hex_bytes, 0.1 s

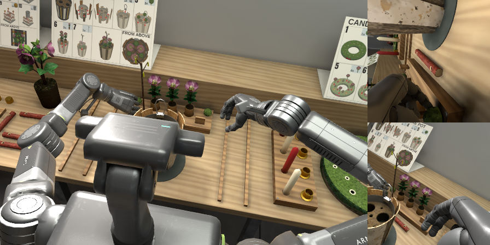R 161 620 592, -37 92 11, -11 -17 98, 26, tips 15 26 124, 24 67 125, 6 67 125, -10 40 66, -22 40 59. L -156 888 895, 32 77 55, -86 0 50, 16, tips 15 -24 124, 16 -68 125, 7 -44 72, -10 -40 63, -21 -40 57. Base. Camera 1796, 4 73 68, 100 -6 0

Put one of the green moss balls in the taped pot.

800800800800800800BA78008008008008008008008008008008008008008008007D77F77C5800800800FCA8008008008008008008008007EF8018017EF8097FF7EF800800800
